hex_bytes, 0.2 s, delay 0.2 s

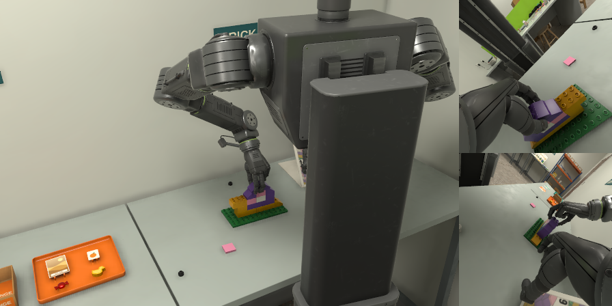R 255 726 1240, 0 100 0, -89 0 -45, 35, tips 13 5 97, 13 70 93, 5 36 63, -8 34 56, -18 33 50. L 54 723 1155, 1 100 1, -40 -1 92, 30, tips 12 -17 104, 19 -60 105, 5 -60 105, -9 -36 47, -18 -35 42. Base. Camera 817, -2 46 89, 100 3 0

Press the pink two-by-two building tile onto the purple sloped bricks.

8048017FE800800800A8680684C7B88097DB7F18018107FD7F38007FF80080080079C7FF5FA7CA7937B84F880085F80080079980180079780180181082C7FE80D820800800800
